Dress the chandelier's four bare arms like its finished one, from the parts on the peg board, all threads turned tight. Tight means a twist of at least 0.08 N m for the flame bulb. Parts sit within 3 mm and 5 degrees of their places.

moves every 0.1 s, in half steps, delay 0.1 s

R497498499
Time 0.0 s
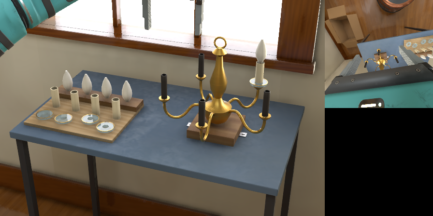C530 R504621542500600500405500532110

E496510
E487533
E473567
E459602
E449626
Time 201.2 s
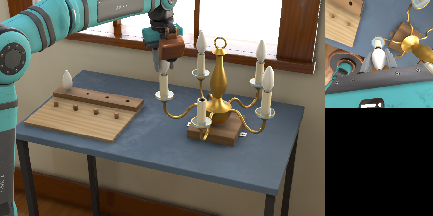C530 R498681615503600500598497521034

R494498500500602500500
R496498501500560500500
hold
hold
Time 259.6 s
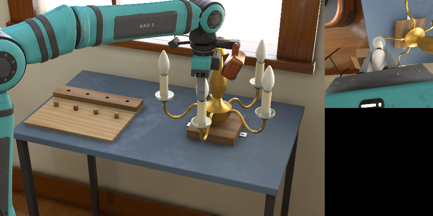C530 R524682575500600500529500596034

R497498499502578499500
R497498499503546501500
hold
R499498499500508500500
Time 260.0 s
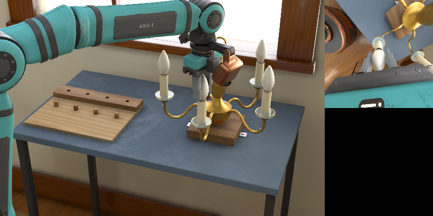C530 R524682575501600500569499572034

hold
hold
hold
R497498500500502500517
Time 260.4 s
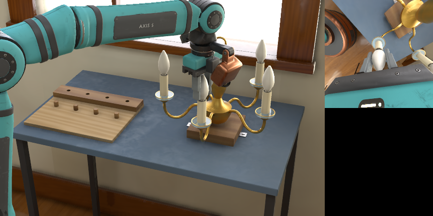C530 R524682575500600500571499570034

hold
hold
R497496497500500500500
hold
hold
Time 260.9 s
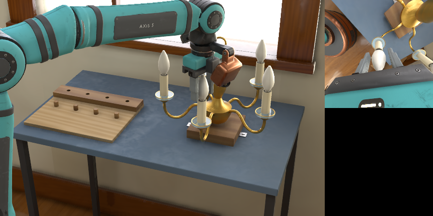C530 R524682575500600500572500570051

hold
R497478500
R497458500
R497430500
R497414497
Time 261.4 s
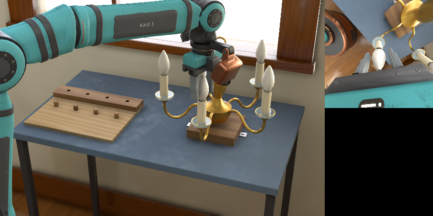C530 R524681575500600500572500570051

R497408497501496499500
R496414496500490497500
R491432492500480492500
R486450486499468484500
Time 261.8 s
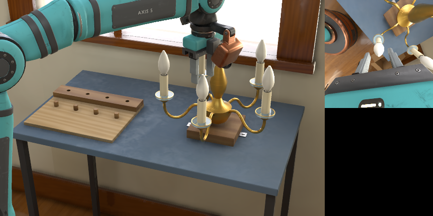C530 R524667575501600501571499571051

R481468480499460482500
R476478476499454480507
R474486477500452480500
R477490480500452478515
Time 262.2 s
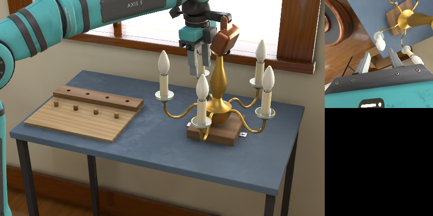C530 R522661572509600501556494583054

R476492479499454478500
R479492479498454479513
R478494479500454478500
R478494480499452479513
